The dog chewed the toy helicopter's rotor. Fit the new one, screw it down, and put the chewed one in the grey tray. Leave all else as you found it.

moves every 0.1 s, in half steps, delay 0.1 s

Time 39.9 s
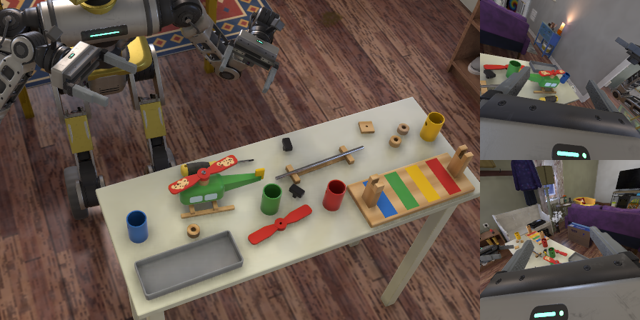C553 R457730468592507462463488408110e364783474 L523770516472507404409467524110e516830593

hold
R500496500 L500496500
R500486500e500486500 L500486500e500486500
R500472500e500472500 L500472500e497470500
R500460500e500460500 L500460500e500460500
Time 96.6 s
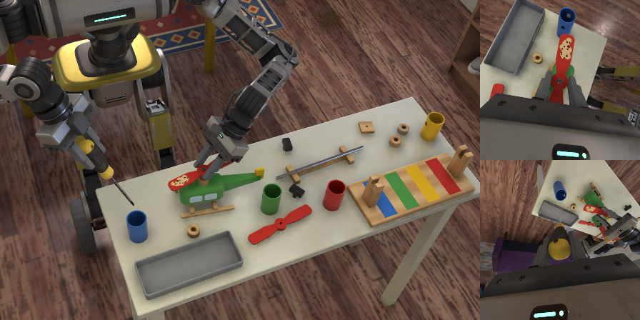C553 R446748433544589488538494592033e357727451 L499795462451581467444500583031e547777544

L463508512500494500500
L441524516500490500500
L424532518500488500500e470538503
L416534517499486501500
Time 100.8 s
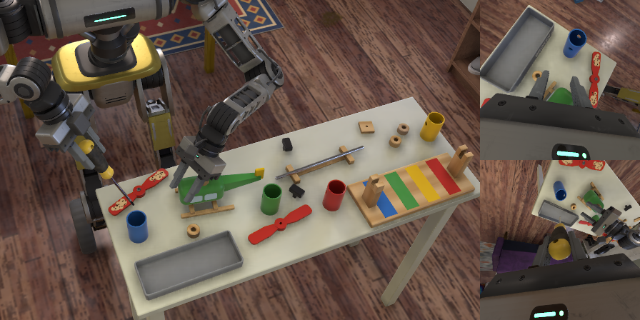C553 R446748433544589488538494592033e357727451 L489800448457581460432500574042e538783532

L597498476501506499500
L600502485500506500500
L601504492499508499500
L600506500500508497500
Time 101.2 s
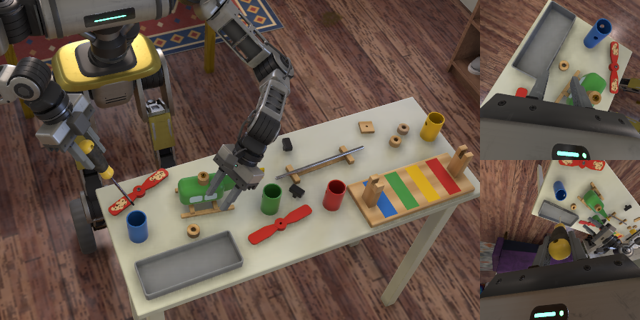C553 R446748433544589488538494592033e357727451 L511800444455581463436500577042e543777532

L600508506501508499500
L600510509501508499500
L600510509499508499500e510482493
L594510509499508499500
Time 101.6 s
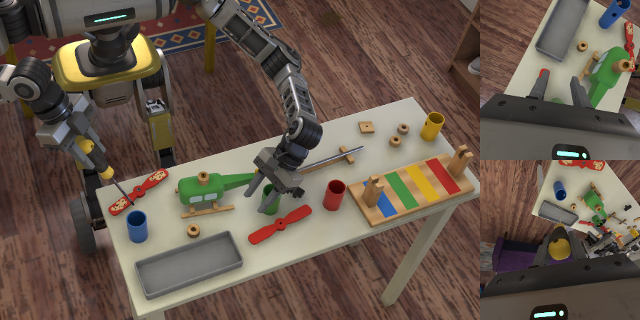C553 R446748433544589488538494592033e357727451 L534801445453582466441500581042e548772533

L582508507501508499500
L565506506501506499500
L541504503
L524502503500502497500
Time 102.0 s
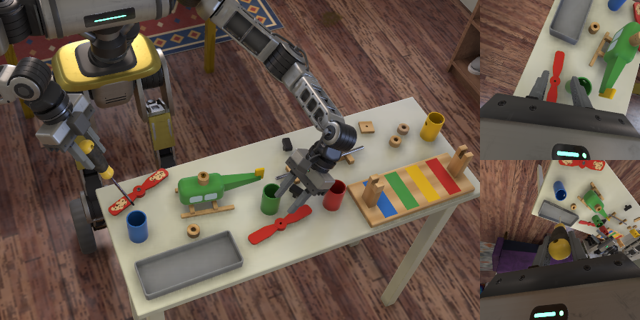C553 R446748433544589488538494592033e357727451 L550803446452582469445500584042e549767530

hold
hold
hold
hold
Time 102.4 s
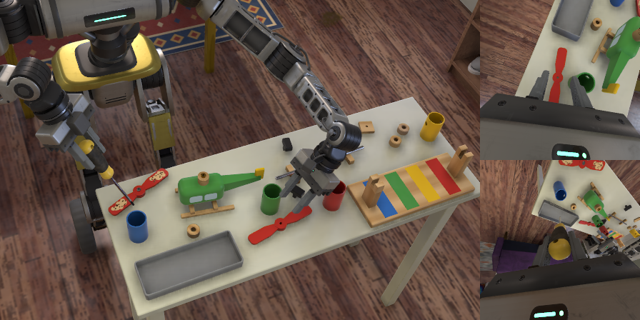C553 R446748433544589488538494592033e357727451 L552803447452582469446500584042e549766529

hold
L496516496500498503497
L492536488498496504500
L488556487498498504500
L488566490497498503500
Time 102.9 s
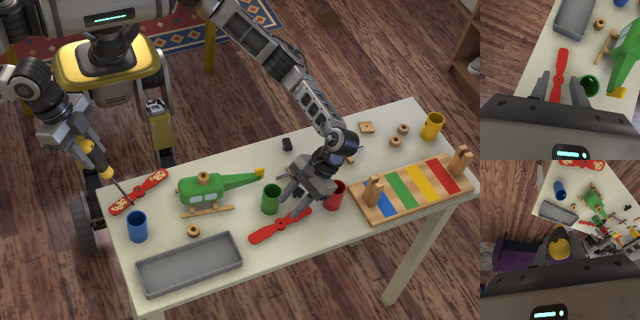C553 R446748433544589488538494592033e357727451 L551808445451581468445500583039e548767528

L489562497
L491550502500500500500
L496538504
L496530504
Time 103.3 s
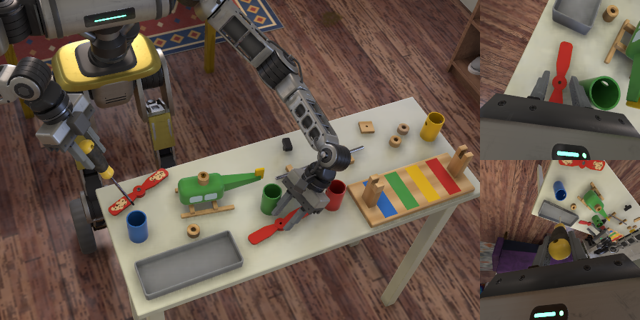C553 R446748433544589488538494592033e357727451 L549821444450580467444500583039e545771527

L497522503
L500518500
hold
L500502500
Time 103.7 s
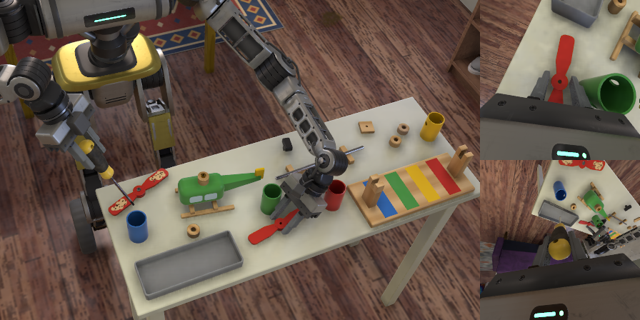C553 R446748433544589488538494592033e357727451 L548826445450580467444500583039e544773527

L500500500500500500461
hold
hold
hold
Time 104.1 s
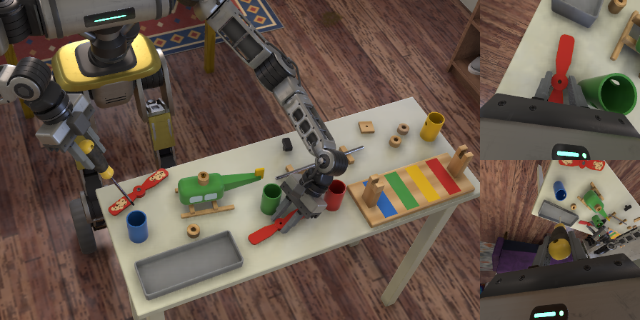C553 R446748433544589488538494592033e357727451 L548826445450580467444500583031e543773527

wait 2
L500484500
L500468500
L500456500
L500452500
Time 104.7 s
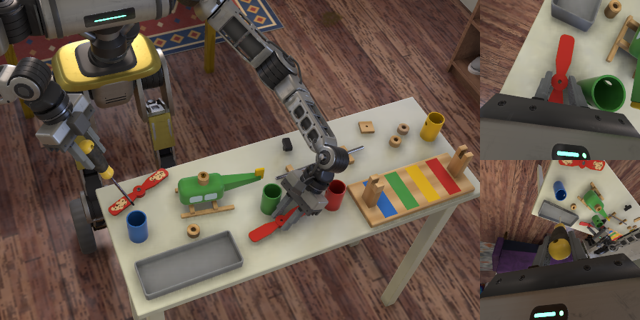C553 R446748433544589488538494592033e357727451 L548821445450580467444500583031e544772528

L500450500
L500450500
L499450501e506492503
L493452504
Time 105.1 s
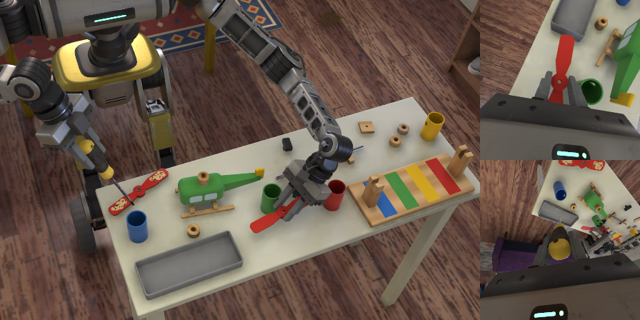C553 R446748433544589488538494592033e357727451 L548810445451580467444500583031e547769529

L472460517500504500500
L452468530500508500500
L433470542500510500500
L423470549500508503500
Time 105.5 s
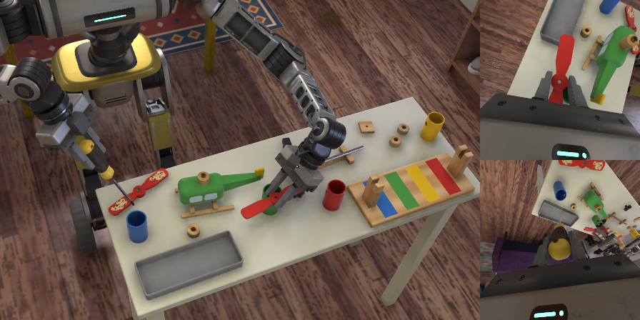C553 R447748433544589488538494592033e357727451 L541802450450581469447500585031e549770534

L420470551500508503500
L418472553501508501500
L418478556501508501500
L421486556500510500500
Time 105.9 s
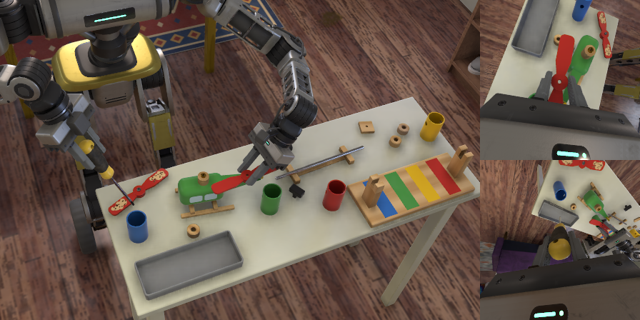C553 R446748433544589488538494592033e357727451 L523795461448581472452500588031e551772545

L428492552500510500500e497512530
L438496545500510503500
L455500533500508503500
L472500520
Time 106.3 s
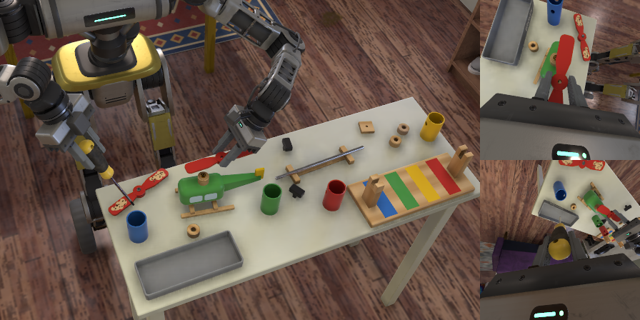C553 R446748433544589488538494592033e357727451 L508794472446580475459500591031e551774552

L487500509500502500500
hold
hold
hold
hold
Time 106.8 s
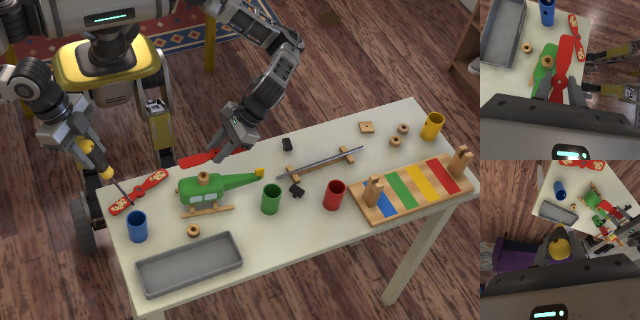C553 R446748433544589488538494592033e357727451 L505794474445580476460500592031e551774553

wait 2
L491502484
L480504467
L472506455
L470506452
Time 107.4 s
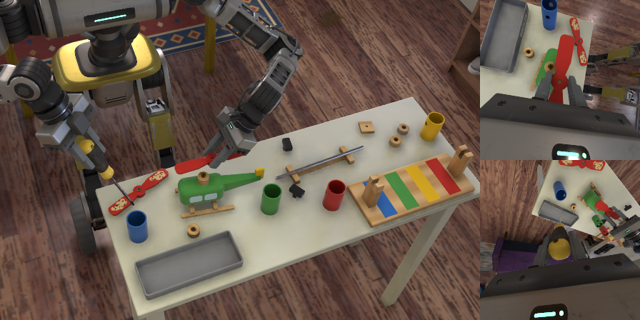C553 R446748433544589488538494592033e357727451 L503795469445580476460500592031e550775549

L478510464
L490514480
hold
L500502500
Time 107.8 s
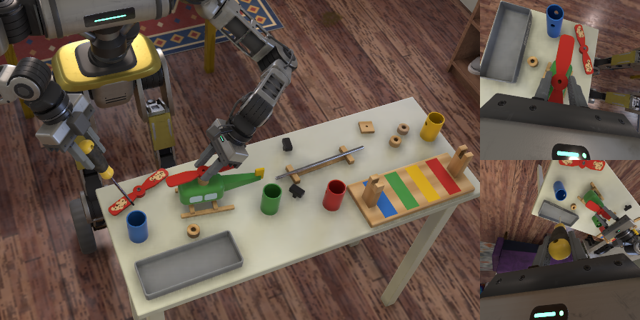C553 R446748433544589488538494592033e357727451 L498797462445580476460500592031e546778541

hold
hold
L500504500
L500508500
L500510500
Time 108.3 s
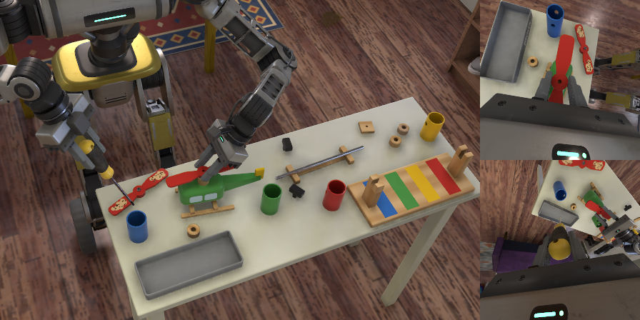C553 R446748433544589488538494592033e357727451 L498797462445580476460500592031e546778541

L500510500
hold
hold
L500502500500500500512
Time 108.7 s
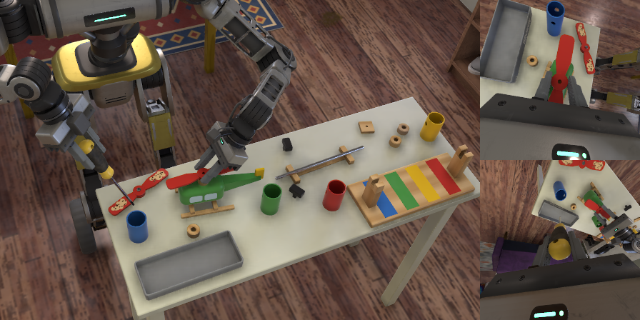C553 R446748433544589488538494592033e357727451 L498799462445580476460500592031e546778542

hold
L500500500
hold
L500496500
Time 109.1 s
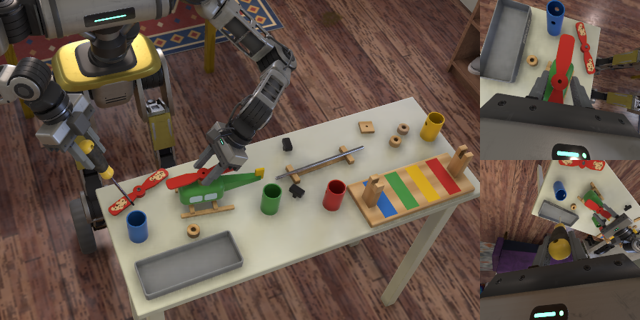C553 R446748433544589488538494592033e357727451 L498799462445580476460500592043e546778542

L500484500
L499470501
L487468506501496499500
L470476514501492499480
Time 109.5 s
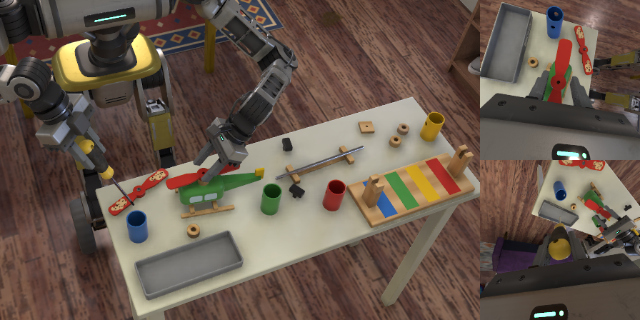C553 R446748433544589488538494592033e357727451 L498795463445580476459500591043e546777541

L445494520500486500500
L427514526500482500500
L420532525501480499500
L417544516501478499500
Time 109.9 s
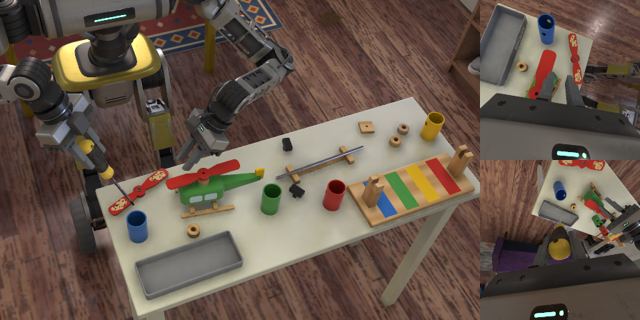C553 R446748433544589488538494592033e357727451 L485795467449581470449500586023e545779542

L420554505501480499500e452548495
L425558498501482499500e445548493
L432554494500484500500e448540493
L442546493500488500500e455532495
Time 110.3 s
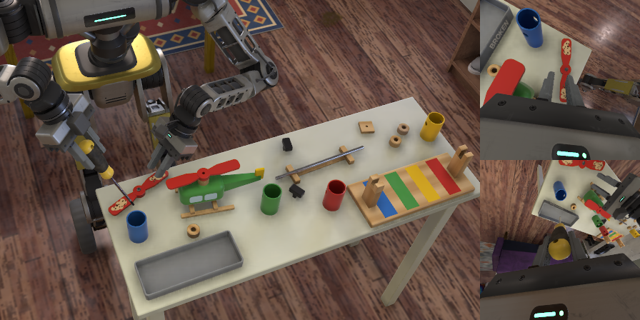C553 R446748433544589488538494592033e357727451 L468807468455582464437500578023e535789541

L461536495501492499500
L476522497499494499500
L489510499
hold
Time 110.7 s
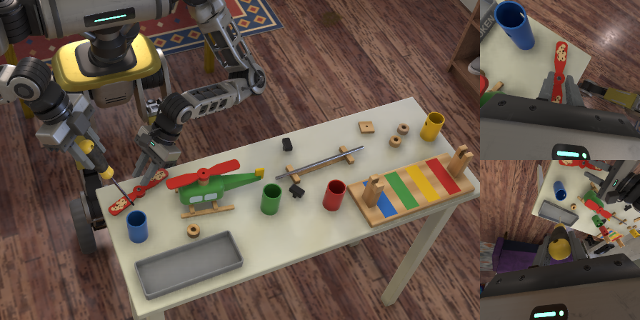C553 R446748433544589488538494592033e357727451 L460814467458582461432500574023e527794540

L500500500
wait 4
L497514497
L492528494
L492534494
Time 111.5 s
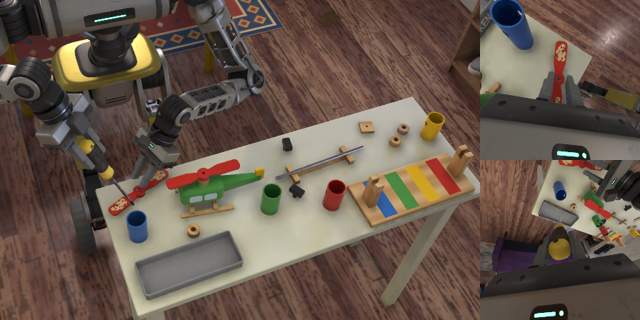C553 R446748433544589488538494592033e357727451 L459816467458582461432500574023e526795540

L493532495503498500500
L496526498
L499520499500500500500
L500510500
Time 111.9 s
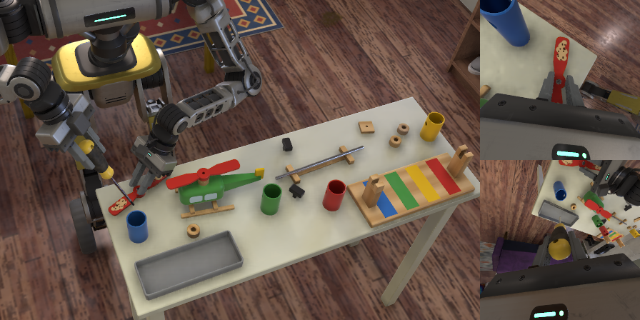C553 R446748433544589488538494592033e357727451 L458823466458582462432499573023e524796541

hold
hold
L501502501
L501500501501500499477
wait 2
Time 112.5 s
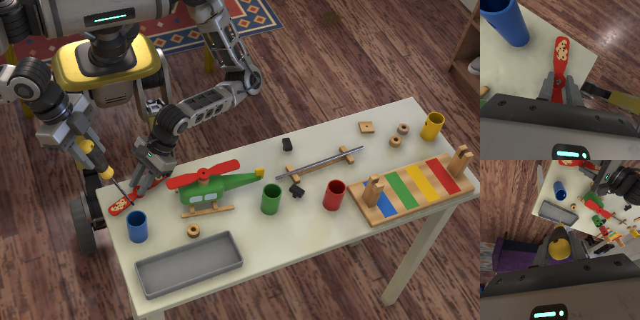C553 R446748433544589488538494592033e357727451 L458823466458582461432500573018e525796541

hold
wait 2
L500488500
L500476500
L499470499
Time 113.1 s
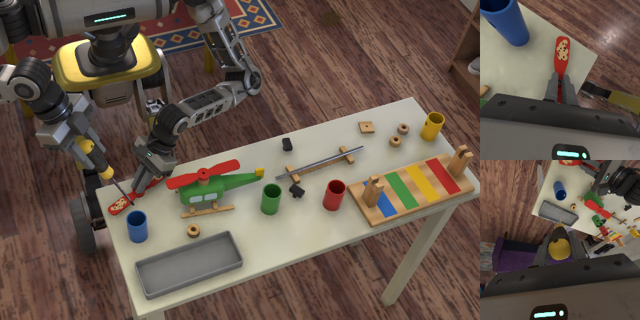C553 R446748433544589488538494592033e357727451 L458822466458582462432500573009e525796541

L500470500
L504470502
L510470502
L528468507500498500500
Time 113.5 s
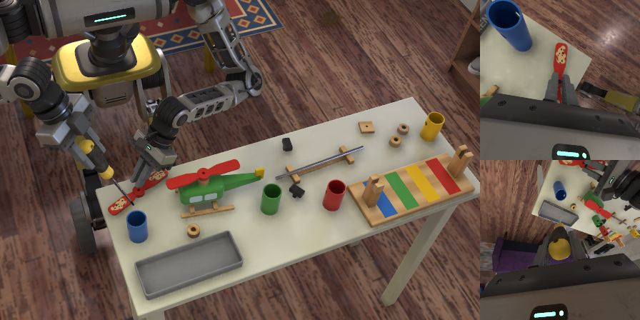C553 R446748433544589488538494592033e357727451 L458815466458582461432500573009e525795538

L548464511500496500500
L564458514500496500500
L577452516500496500500
L584450515500494500500
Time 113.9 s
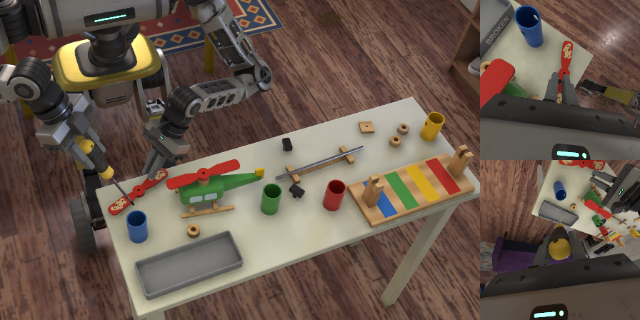C553 R446748433544589488538494592033e357727451 L468807468459582460430500572009e532791541

L586450511500494500500e548466532
L588456504500496500500e543466529
L588462496e540464526
L583468490500496500500
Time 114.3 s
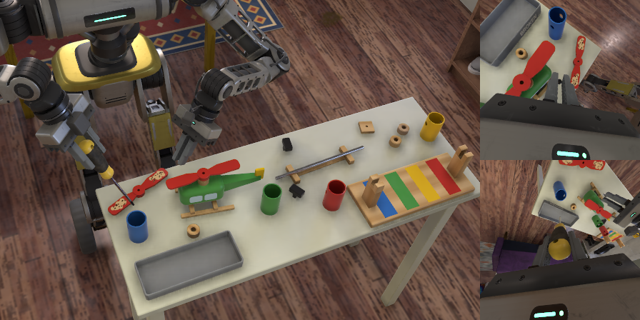C553 R446748433544589488538494592033e357727451 L487796471461582459428500569009e544783548

L571476486
L552484488
L534490493
L516496496500498500500
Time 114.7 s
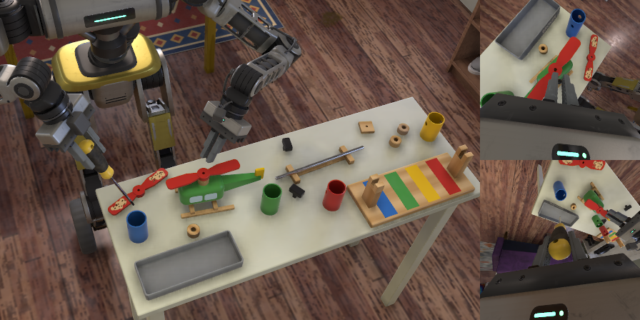C553 R446748433544589488538494592033e357727451 L502790468461582458426500568009e549777551

L504500499
hold
hold
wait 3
L492502491
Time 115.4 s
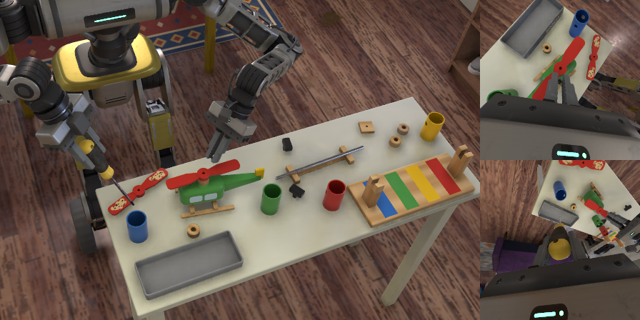C553 R446748433544589488538494592033e357727451 L505790468461582458426500567009e550776552

L484502482
L478502476
L477504475
L482508481
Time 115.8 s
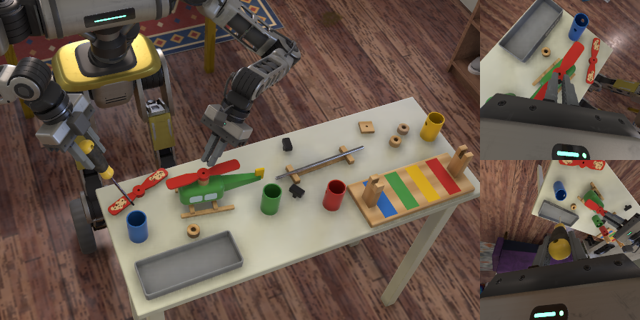C553 R446748433544589488538494592033e357727451 L502790464461582458426500567009e548777547

L492510491
L497506497
hold
hold
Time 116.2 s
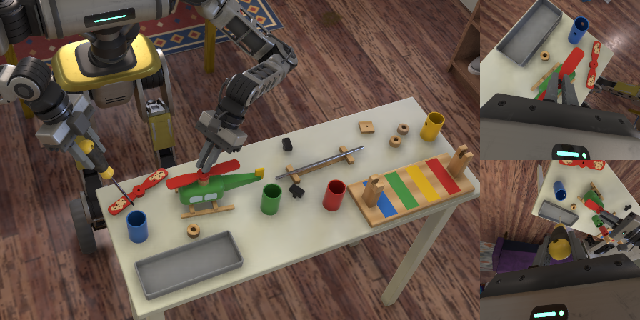C553 R447748433544589488538494592033e357727451 L499792462461582458426500567009e546779544

hold
L501506501
L501512501
L500510500
hold
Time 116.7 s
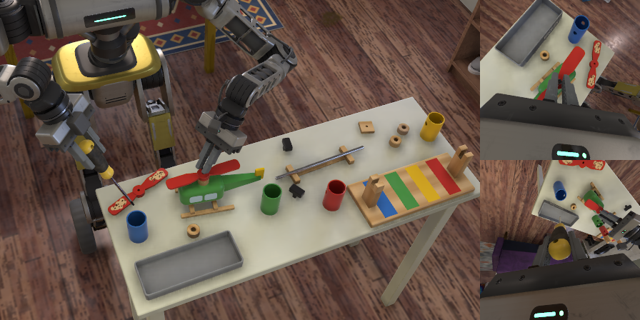C553 R446748433544589488538494592033e357727451 L499793462461582458426500567009e546779545

hold
hold
L500504500
L500508500
L500508500
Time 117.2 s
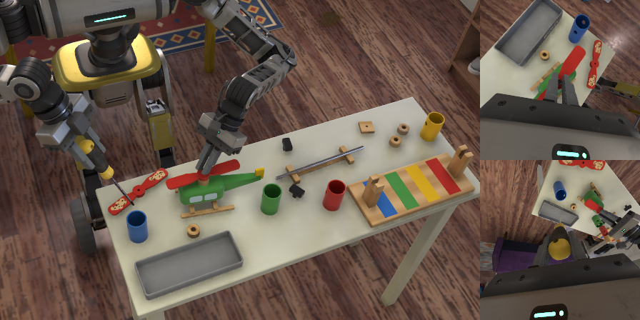C553 R446748433544589488538494592033e357727451 L499794462461582458426500567009e546779545

hold
hold
hold
L500502500501500499513
hold
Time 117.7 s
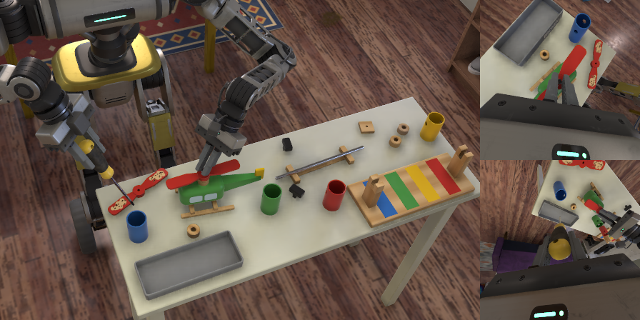C553 R446748433544589488538494592033e357727451 L499795462461582457426500567009e546780546

L500500500
hold
R506500503501504501500 L500490500
R517500509503508503500 L500478500
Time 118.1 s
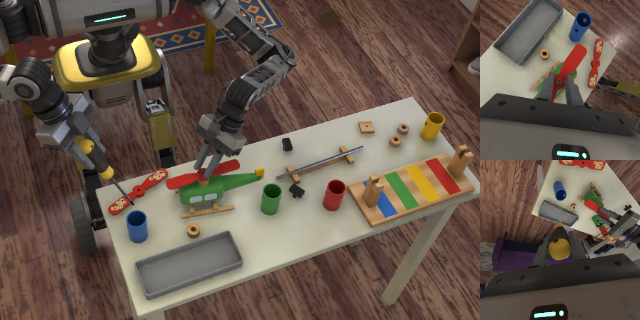C553 R447748433544589488539493592033e357727451 L499795462462582458426500567022e546780545

R532500517504512504500 L506470500499502501500
R544500525507518507500 L513470502497506506500
R555500531509522510500 L525474507497514508528
R564500534511524512500 L538482512494520511500
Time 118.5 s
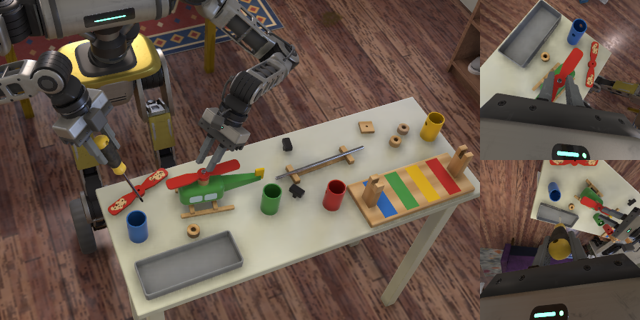C553 R454748437538592487549492586033e365725448 L501789462458581458428499570022e547777544

R568498536509526513500 L546488512491524514500
R568498539509528513500e594464499 L550488514489528515500e507494526
R568500539511528512500 L553486514489528515500e505496517
R568500539511528512500 L555488515491528517500
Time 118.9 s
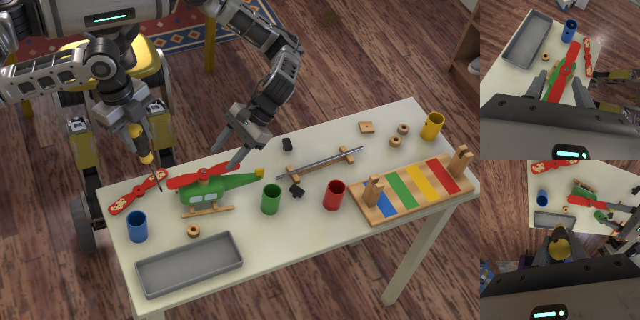C553 R469748445525596488567492574033e384718446 L512785465442573463443497582050e550775550

R568500539512528513500 L555488515492530515500
R569500540511528512500 L553486517491530514500
R568500539509526513500 L550486516491528514500
R568498539509526513500 L546488515491524514500
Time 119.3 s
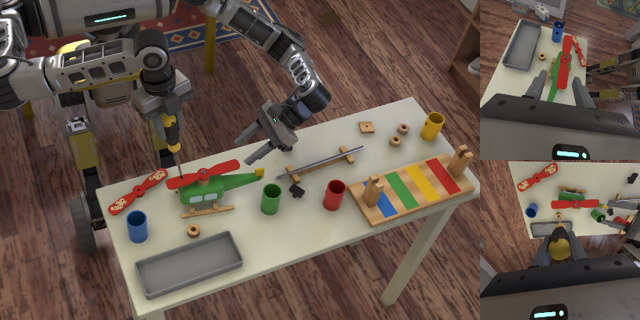C553 R485748454513599493582494557033e406713450 L524783469427563473463498593050e551773551

R563498537509526510500 L535492512494518511500
R555500531508522509500 L522496507497512506500
R541500525507516507500 L513498502497508503500e505490493
R529498517505512506500 L506498500
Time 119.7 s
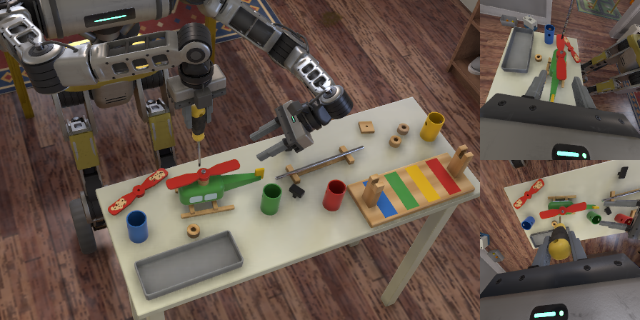C553 R498748462503600498591498541033e425711460 L530781471420556480475500597050e552772547

R515498508 L501500501
R506498503500502500500
hold
hold
hold
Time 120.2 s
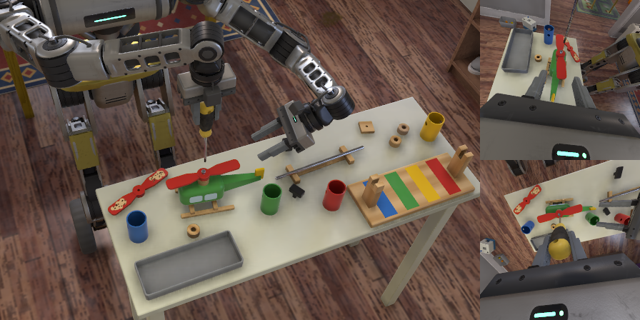C553 R501748463501600500593499537033e430711464 L531781471420556480476500597050e553771547

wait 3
R497500497501500501500 L501514501503500494500
R496500496500500503500e497490503 L503530500503500489500
Re498486504 L504548502505498482500
L506564503505498476500
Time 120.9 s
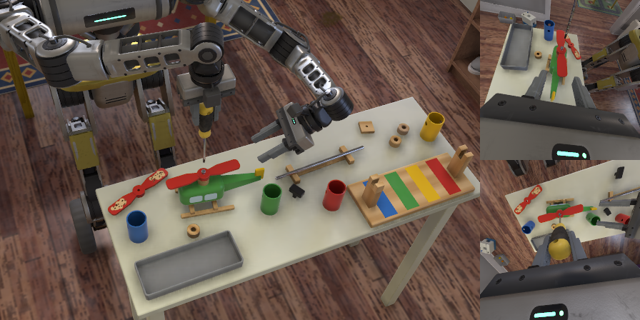C553 R500749463500600500593500537033e430710464 L531784471422559481476500597050e553771548

L503576503505500473500
L499582501508500473500
L483576496505498482500
L471562492500500492500
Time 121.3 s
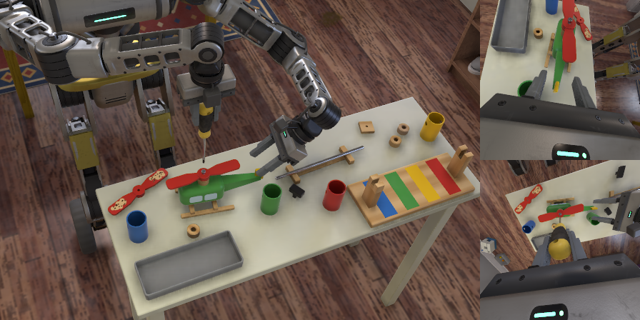C553 R500748463500600500593500537033e430709464 L532800471435574484475499597050e552772550

L469544493500500497500
L476530495
L482522495
L486516497
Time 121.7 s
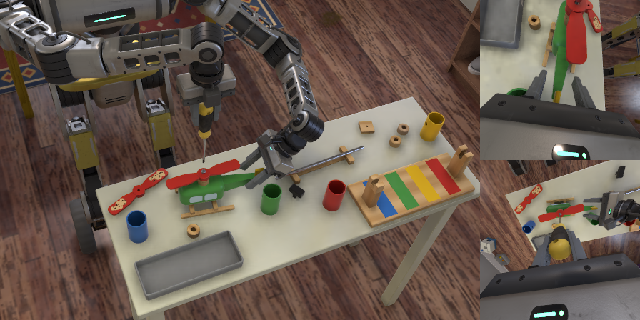C553 R500748463500600500593500537033e430709464 L526811470438577484475500597050e549776550

L493510498
L497502500
hold
L500500500500500500460
